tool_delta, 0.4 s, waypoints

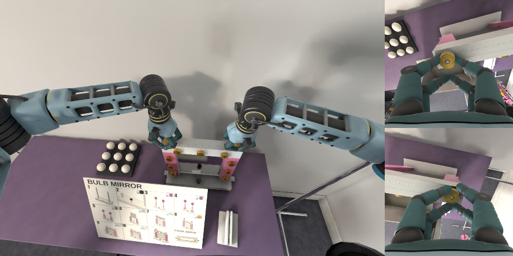R 143 485 301, -1 99 15, 100 0 9, 7, tips 19 -2 125, 19 21 135, -19 11 125, -19 0 124. L -93 486 308, -1 100 -2, 94 0 -33, 22, tips 18 16 130, 19 -21 131, -19 -6 126, -19 6 126. Base. Head -2 52. Camera 1546, 0 79 61, 100 1 0

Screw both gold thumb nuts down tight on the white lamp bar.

R496497497500499499493t500496503i500478489m500490501r500499502 L495499499499501500485t501487495i500527488m500509495r500490495 B500500499
